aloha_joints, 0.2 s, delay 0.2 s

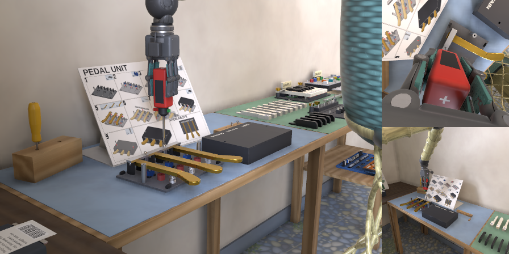R joints 113 24 47 102 -73 -55 -40, 729 -64 217, 0 0 -100, -97 -25 0, 42. Torso joints 804. Camera -124 826 432, 62 -74 -26, -76 -65 0
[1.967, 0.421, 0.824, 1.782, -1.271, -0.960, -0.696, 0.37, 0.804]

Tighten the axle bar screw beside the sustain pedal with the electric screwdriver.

[1.962, 0.419, 0.820, 1.781, -1.277, -0.953, -0.692, 0.28, 0.804]
